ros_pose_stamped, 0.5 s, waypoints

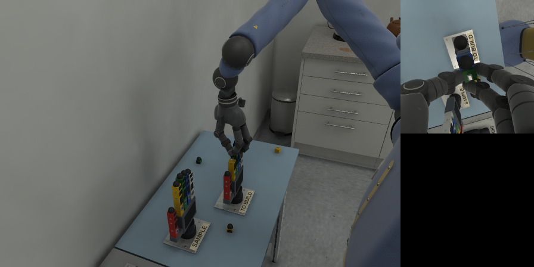R 594 -76 254, -9 -4 -100, -98 19 8, 4, tips 0 -16 174, 15 20 178, -15 3 175. Base. Camera 176 768 941, 45 -70 -55, -85 -52 -4
pose: {position: {x: 0.5944, y: -0.0759, z: 0.2536}, orientation: {x: 0.636, y: -0.770, z: -0.013, w: 0.045}}
gripper: {position: 0.0045}
thumb: {thumb_x: 0.0000, thumb_y: -0.0158, thumb_z: 0.1742}
index: {index_x: 0.0152, index_y: 0.0196, index_z: 0.1777}
middle: {middle_x: -0.0152, middle_y: 0.0027, middle_z: 0.1751}
base: {forward: 0.0000, left: 0.0000, turn_left: 0.000}

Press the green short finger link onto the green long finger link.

pose: {position: {x: 0.5920, y: -0.0881, z: 0.2808}, orientation: {x: 0.659, y: -0.751, z: -0.011, w: 0.041}}
gripper: {position: 0.0123}
thumb: {thumb_x: 0.0000, thumb_y: -0.0205, thumb_z: 0.1748}
index: {index_x: 0.0152, index_y: 0.0243, index_z: 0.1780}
middle: {middle_x: -0.0152, middle_y: 0.0077, middle_z: 0.1753}
base: {forward: -0.0003, left: -0.0001, turn_left: 0.000}
